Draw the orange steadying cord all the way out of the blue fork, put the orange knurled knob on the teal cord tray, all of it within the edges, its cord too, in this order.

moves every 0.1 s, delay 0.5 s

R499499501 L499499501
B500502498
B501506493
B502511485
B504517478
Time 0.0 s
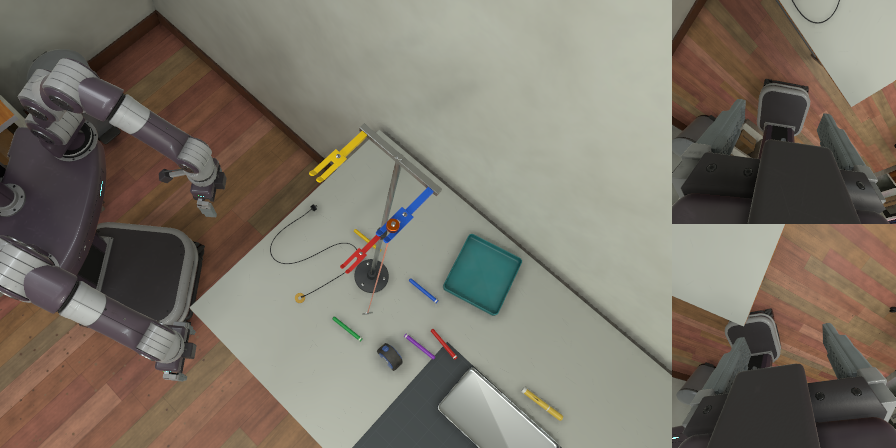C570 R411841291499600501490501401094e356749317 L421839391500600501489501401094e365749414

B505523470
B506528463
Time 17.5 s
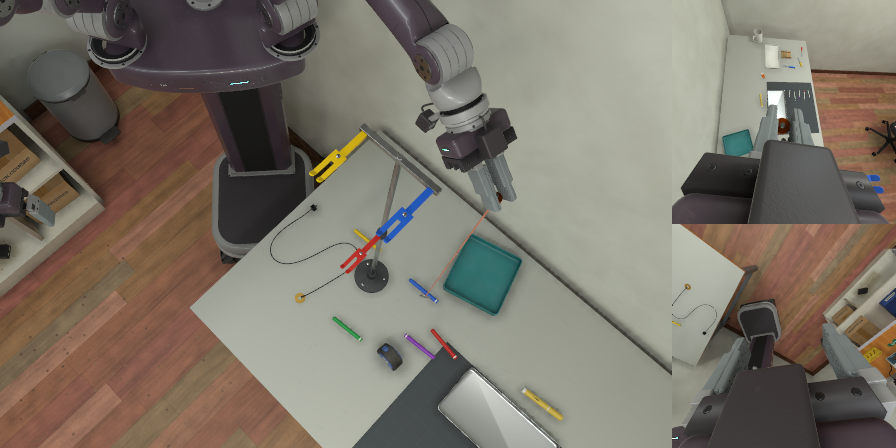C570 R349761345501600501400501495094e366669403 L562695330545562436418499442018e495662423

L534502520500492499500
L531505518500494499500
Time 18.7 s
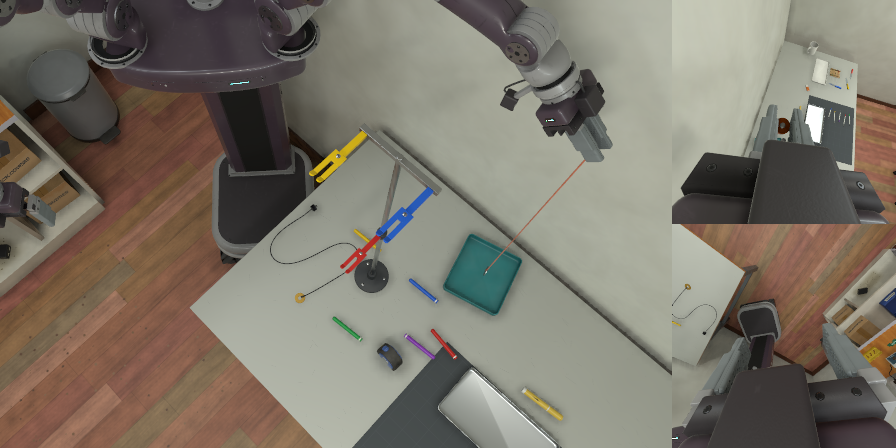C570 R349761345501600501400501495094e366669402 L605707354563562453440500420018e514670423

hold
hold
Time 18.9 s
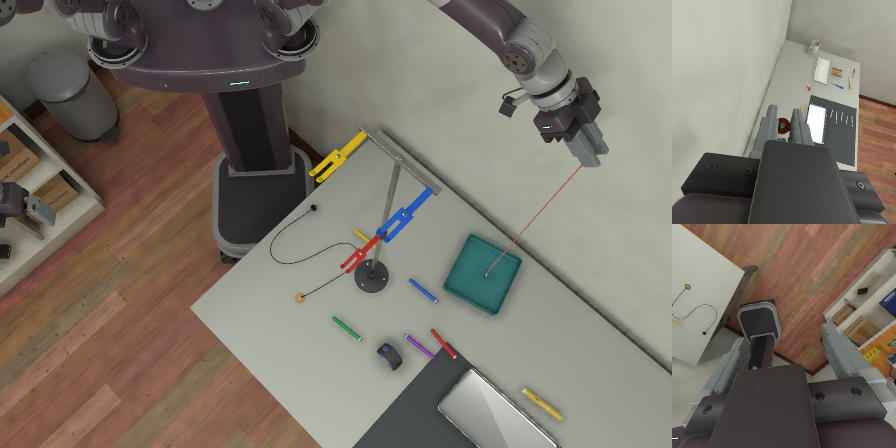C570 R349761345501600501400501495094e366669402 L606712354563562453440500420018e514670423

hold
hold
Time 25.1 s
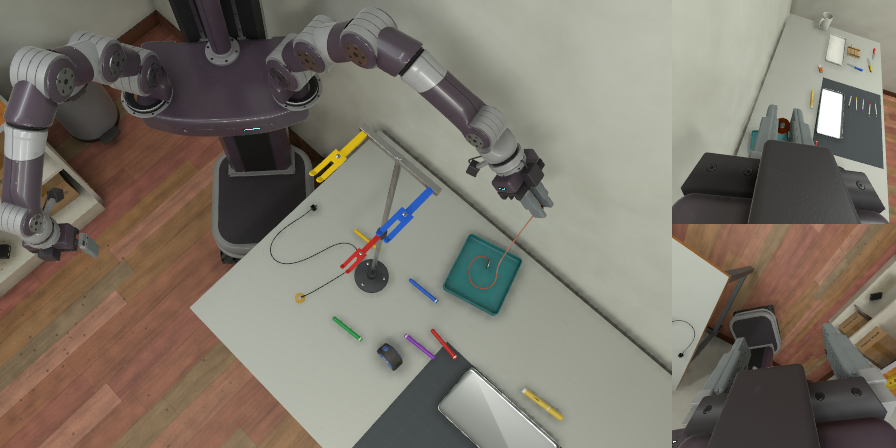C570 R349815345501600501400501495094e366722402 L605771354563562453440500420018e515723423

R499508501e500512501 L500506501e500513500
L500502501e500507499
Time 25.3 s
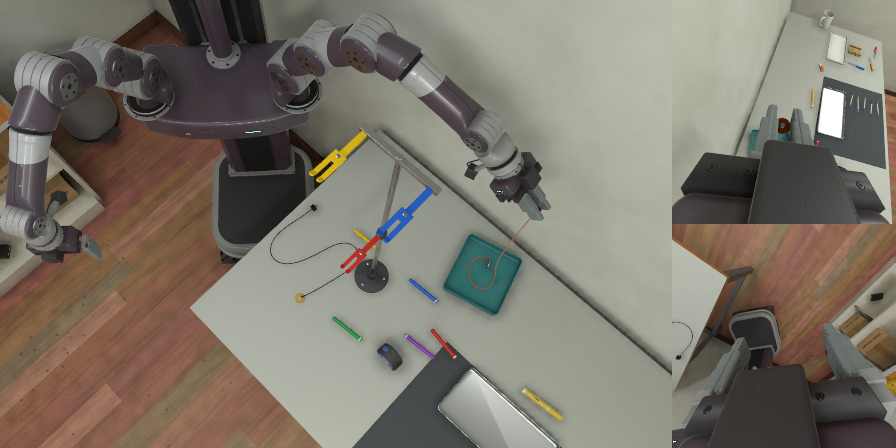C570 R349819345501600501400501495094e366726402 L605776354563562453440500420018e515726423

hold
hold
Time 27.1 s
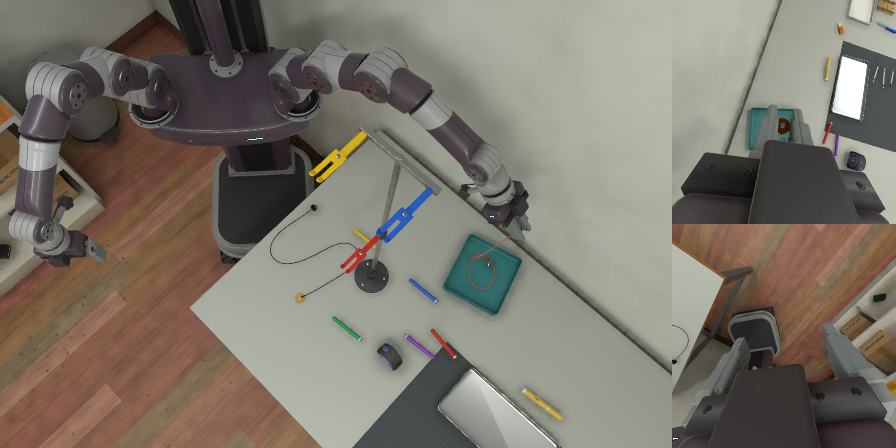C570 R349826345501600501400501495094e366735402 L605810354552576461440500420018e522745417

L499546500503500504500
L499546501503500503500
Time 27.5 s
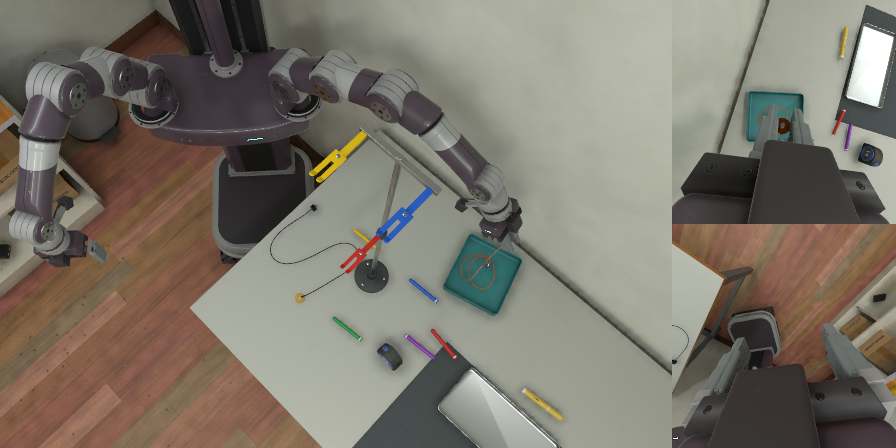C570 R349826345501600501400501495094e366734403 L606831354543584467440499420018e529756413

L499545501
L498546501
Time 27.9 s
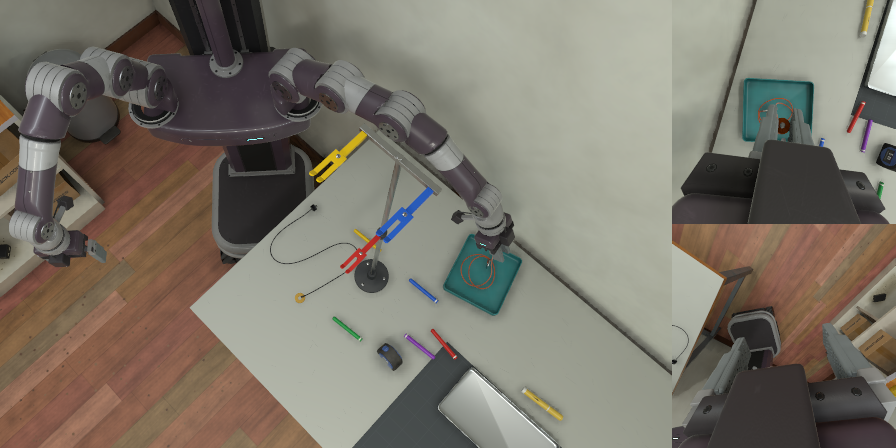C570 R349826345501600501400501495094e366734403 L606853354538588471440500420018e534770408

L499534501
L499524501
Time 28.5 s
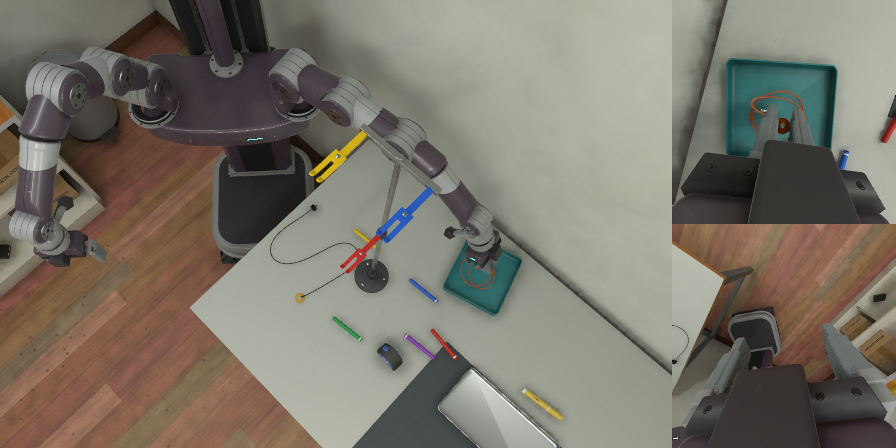C570 R349826345501600501400501495094e366734403 L605882354535590473440500420018e538793405

L498500499
L497503496
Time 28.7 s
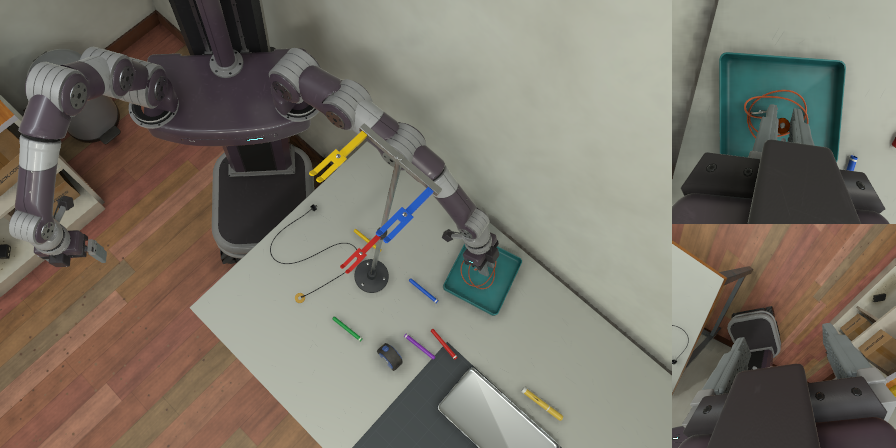C570 R349826345501600501400501495094e366734403 L606887354535590473440500420018e538799405

L496507494
L494510494
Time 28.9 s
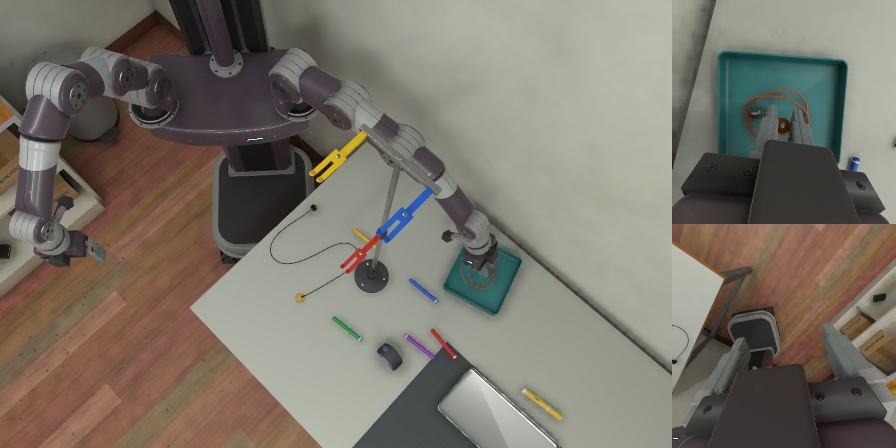C570 R349826345501600501400501495094e366734403 L605888354535590473440500420018e538800405

L495511494
L496512496
L497510498
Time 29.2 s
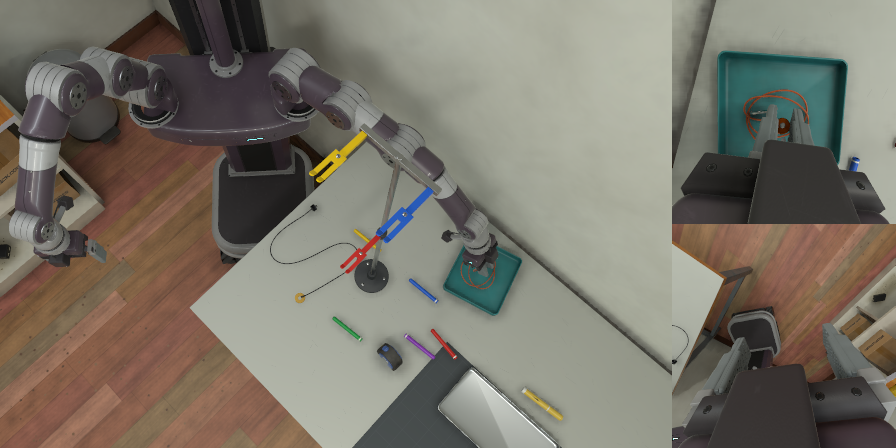C570 R349826345501600501400501495094e366734403 L605888354535590473440500420018e538800405

L498507499
L499504500
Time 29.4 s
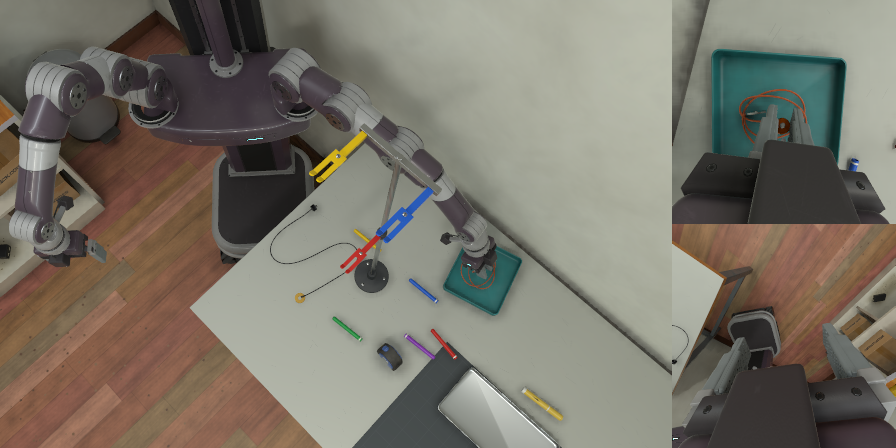C570 R349826345501600501400501495094e366734403 L605890352535590473440500420018e537803405

hold
hold
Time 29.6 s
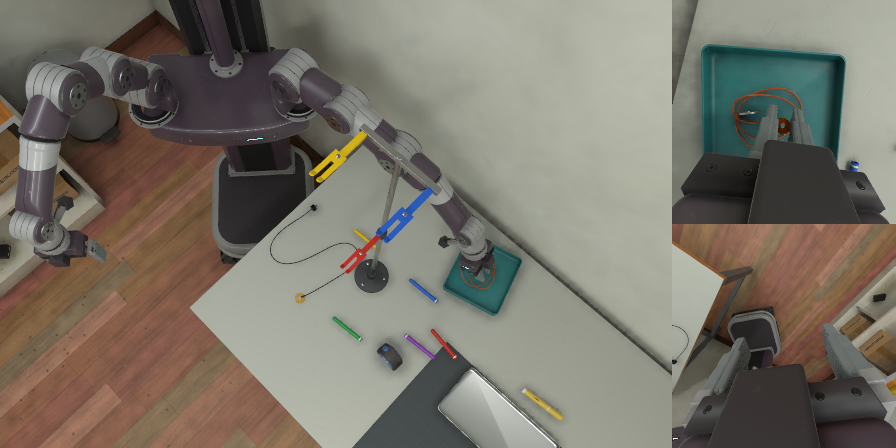C570 R349826345501600501400501495094e366734403 L604893351535590473440500420018e536806404

hold
L499499501500500500520
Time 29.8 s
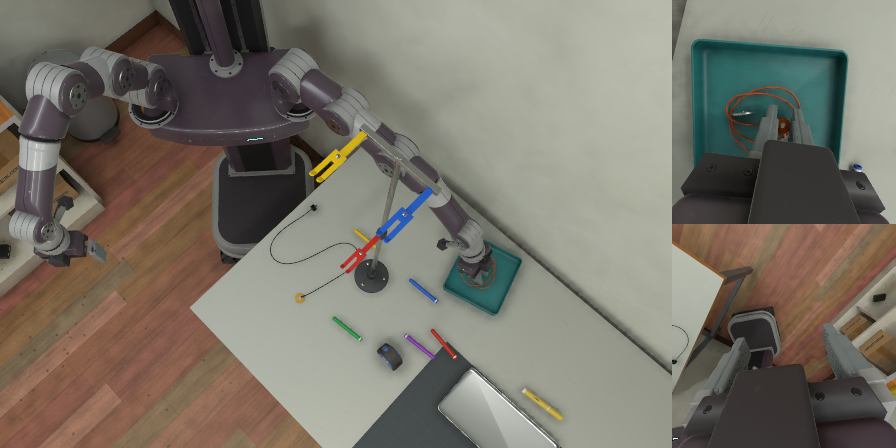C570 R349826345501600501400501495094e366734403 L603895350535590473440500420018e536809404

hold
hold
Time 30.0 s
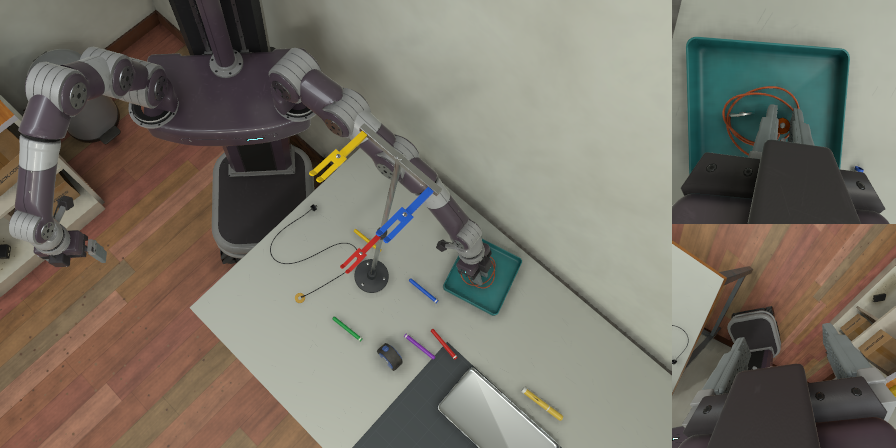C570 R349826345501600501400501495094e366734403 L603897350536590473440500420018e536811404

hold
L499494502
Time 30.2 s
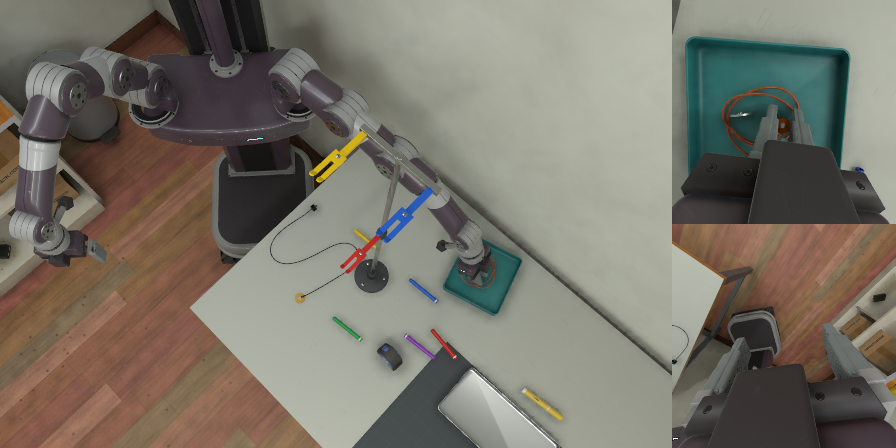C570 R349826345501600501400501495094e366734403 L603897350536589473440500420018e536812404

L498486502
L496474503
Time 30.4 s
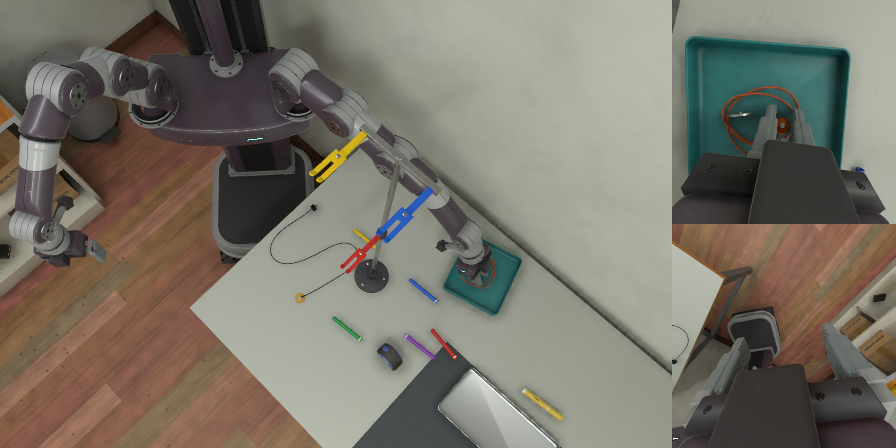C570 R349826345501600501400501495094e366734403 L603897350535590473440500420020e535812404

L494460505
L490451508
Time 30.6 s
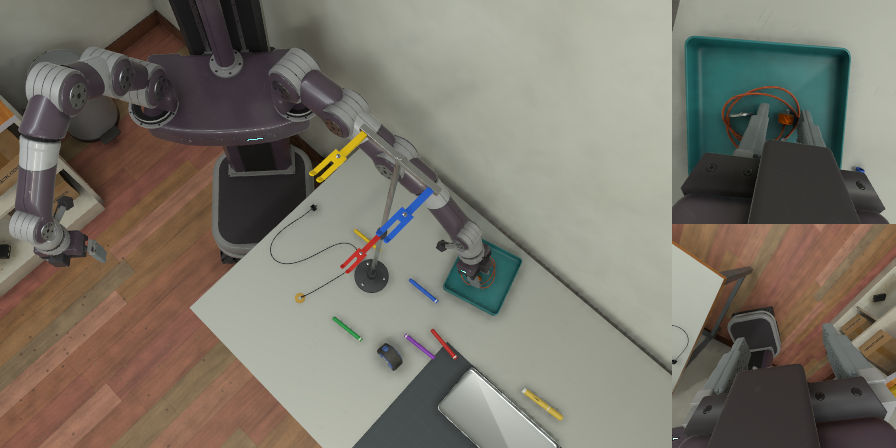C570 R349826345501600501400501495094e366734403 L603897350535590473440500420038e535812404

L486448511
L484452512
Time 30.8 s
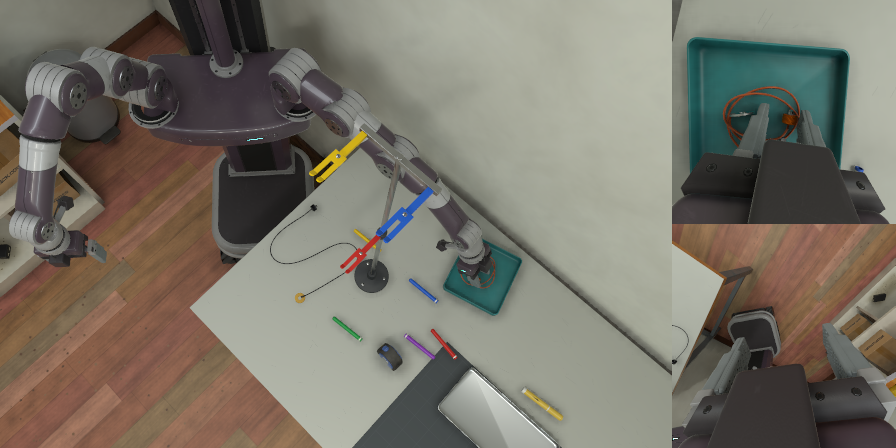C570 R349826345501600501400501495094e366734403 L603896350536590473440500420038e536811404

L484460512
L486470511
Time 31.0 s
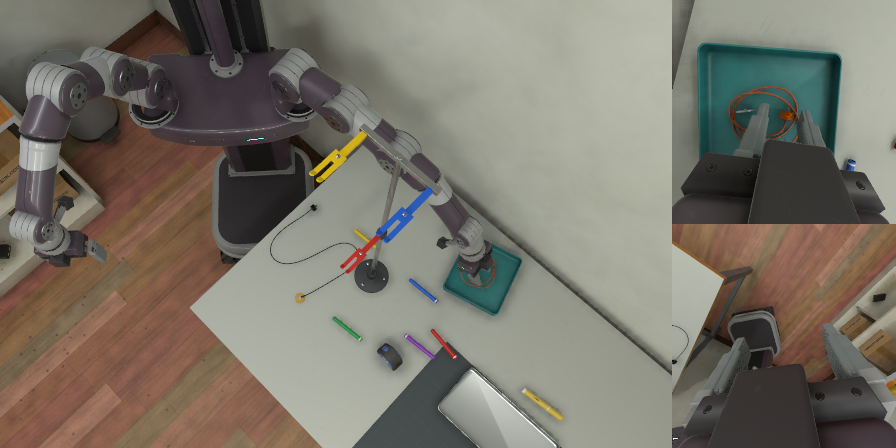C570 R349826345501600501400501495094e366734403 L603892350536589473440500420038e536804403

L490481508
L494489505
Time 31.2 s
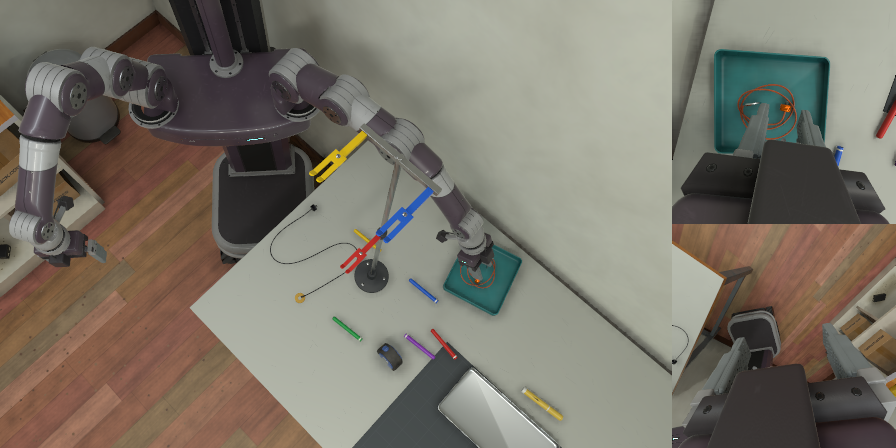C570 R349826345501600501400501495094e366734403 L600879352536589473440500420038e536791404

L497495503
hold
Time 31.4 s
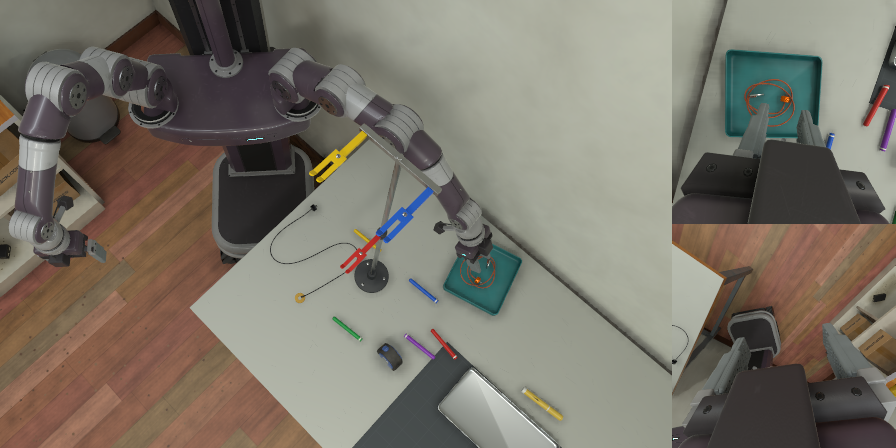C570 R349826345501600501400501495094e366734403 L597869355536589472440500420038e534779405

hold
hold
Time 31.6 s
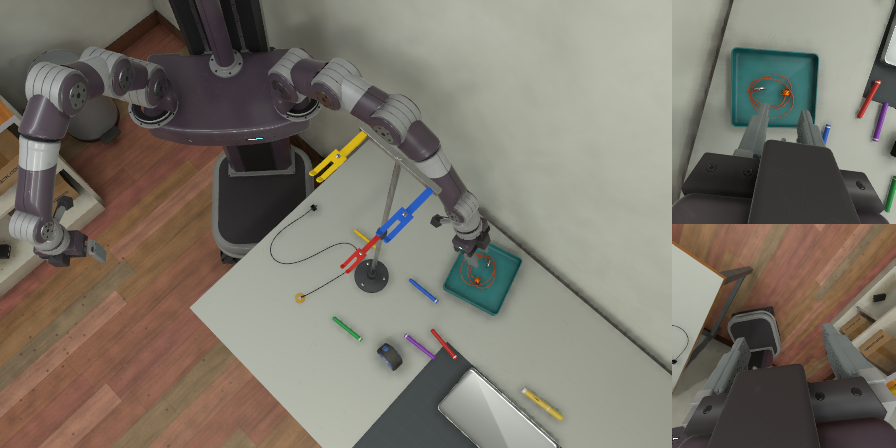C570 R349826345501600501400501495094e366735402 L594864357536589473440500420038e531771407

hold
hold
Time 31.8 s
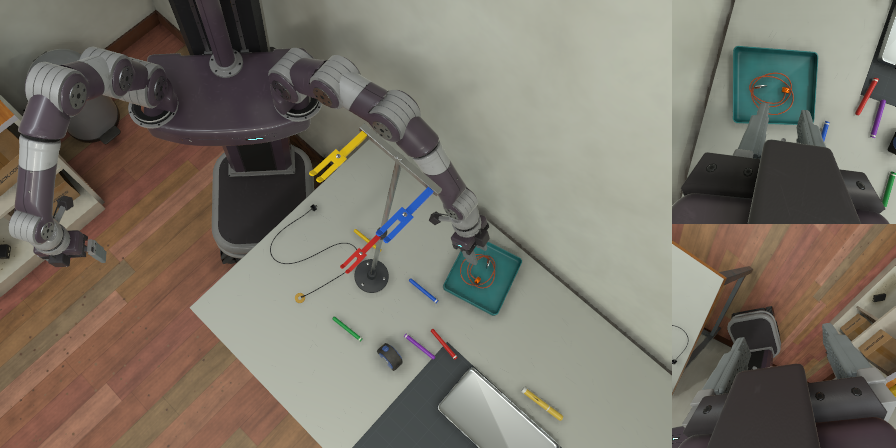C570 R349826345501600501400501495094e366735402 L593862358536589473440500420038e530768408

hold
hold
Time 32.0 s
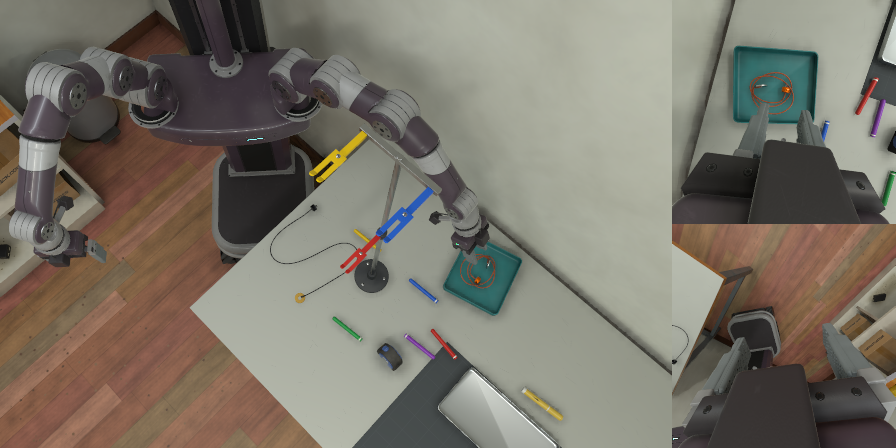C570 R349826345501600501400501495094e366735402 L593862358536589473440500420038e530768408

hold
hold
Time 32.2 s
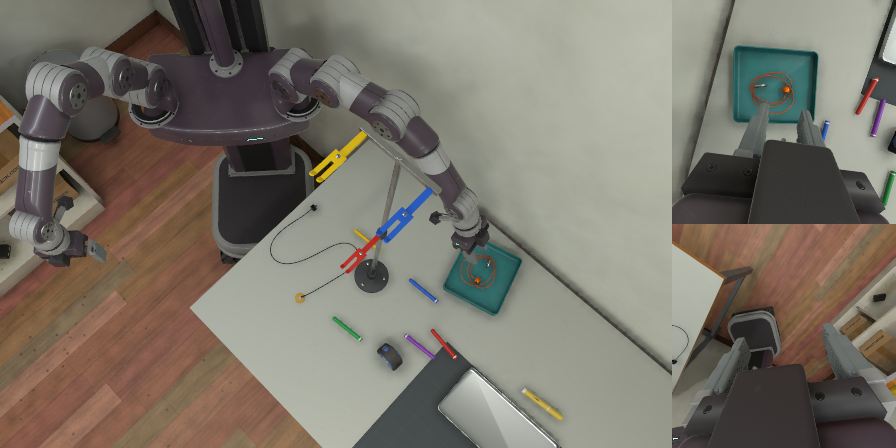C570 R349826345501600501400501495094e366734402 L593862358535590473440500420038e530768408

hold
hold
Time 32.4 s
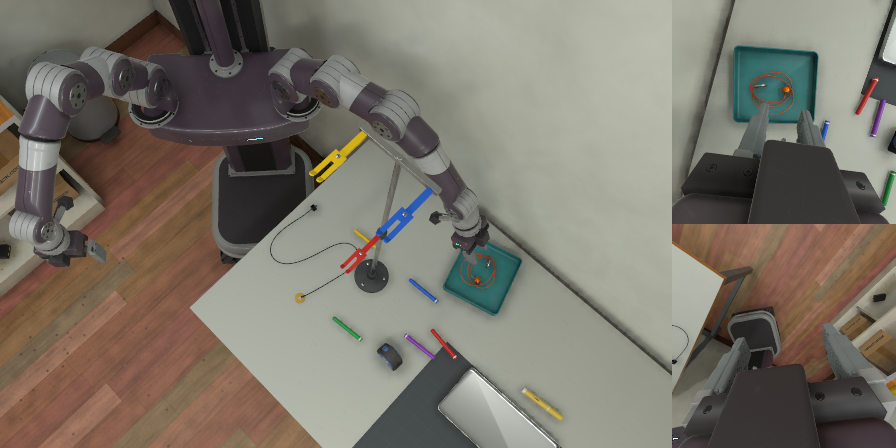C570 R349826345501600501400501495094e366734402 L593862358535590473440500420038e530768408

hold
hold
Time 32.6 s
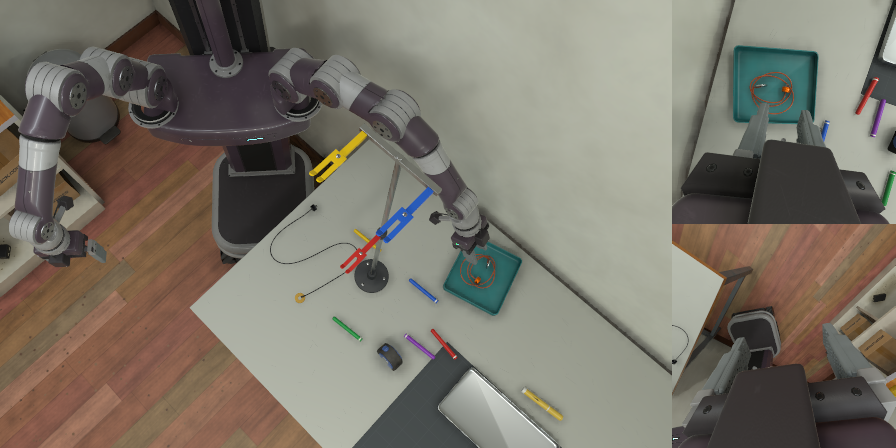C570 R349826345501600501400501495094e366734402 L593862358535590473440500420038e530768408

done
